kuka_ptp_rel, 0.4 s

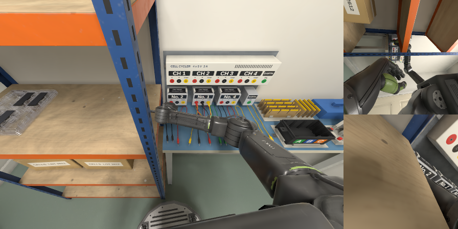R joints 58 14 -80 77 10 -82 91, 595 -65 33, 20 -7 -98, 91 -37 21, 0, tips 15 36 124, 16 57 125, 6 46 76, -10 40 66, -21 39 60. L joints -45 13 12 77 145 -104 -17, 69 213 47, -6 -74 66, -96 22 15, 10, tips 15 -34 125, 21 -59 126, 4 -59 126, -13 -60 122, -28 -62 109. Torso joints 442. Base. Head -9 49. Camera 94 -10 609, 66 -10 -75, -15 -99 0

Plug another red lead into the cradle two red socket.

R: PTP_REL {A1 0.87, A2 6.24, A3 0.93, A4 11.20, A5 4.42, A6 -5.49, A7 -1.79}
R: GRIP(0.0)
R: SET_thumb({thumb_x -0.4, thumb_y -4.7, thumb_z 1.2})
R: SET_index({index_x -1.2, index_y 3.9, index_z 1.1})
R: SET_middle({middle_x 0.0, middle_y -0.8, middle_z -0.5})
R: SET_ring({ring_x 0.2, ring_y -0.9, ring_z 0.6})
R: SET_little({little_x -0.3, little_y 0.1, little_z 0.7})
L: PTP_REL {A1 -0.06, A2 -0.01, A3 0.02, A4 -0.03, A5 0.00, A6 -0.15, A7 -0.12}
L: GRIP(9.8)
SET_base({forward 0.3, left 0.0, turn_left 0.01})
